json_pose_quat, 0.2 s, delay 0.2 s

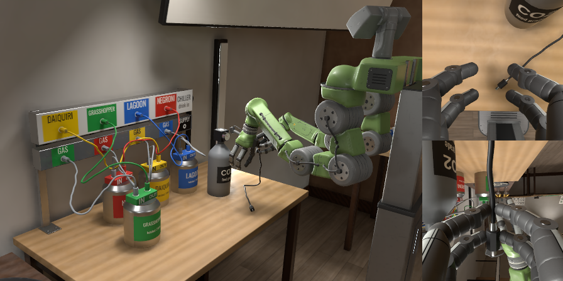R 525 -96 232, 7 94 -34, -100 7 0, 3, tips 18 -8 147, 18 10 147, -18 14 145, -18 -14 146. L 509 92 209, 24 2 -97, -2 -100 -2, 34, tips 18 25 147, 18 -25 147, -18 -25 147, -18 25 147. Base. Camera -325 1414 767, 57 -77 -28, -79 -61 4
{"right": {"position": [0.525, -0.096, 0.232], "rotation": [0.420, -0.556, 0.600, 0.392], "gripper": 0.003, "thumb": [0.018, -0.008, 0.147], "index": [0.018, 0.010, 0.147], "middle": [-0.018, 0.014, 0.145], "ring": [-0.018, -0.014, 0.146]}, "left": {"position": [0.509, 0.092, 0.209], "rotation": [0.010, -0.992, 0.009, -0.122], "gripper": 0.034, "thumb": [0.018, 0.025, 0.147], "index": [0.018, -0.025, 0.147], "middle": [-0.018, -0.025, 0.147], "ring": [-0.018, 0.025, 0.147]}, "base": [0.000, 0.000, 0.000]}

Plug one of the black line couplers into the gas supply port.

{"right": {"position": [0.532, -0.145, 0.246], "rotation": [0.483, -0.494, 0.604, 0.397], "gripper": 0.000, "thumb": [0.018, 0.010, 0.138], "index": [0.018, -0.015, 0.133], "middle": [-0.018, -0.007, 0.136], "ring": [-0.018, 0.008, 0.135]}, "left": {"position": [0.496, 0.040, 0.139], "rotation": [0.003, -0.977, 0.211, -0.010], "gripper": 0.033, "index": [0.018, -0.024, 0.147]}}
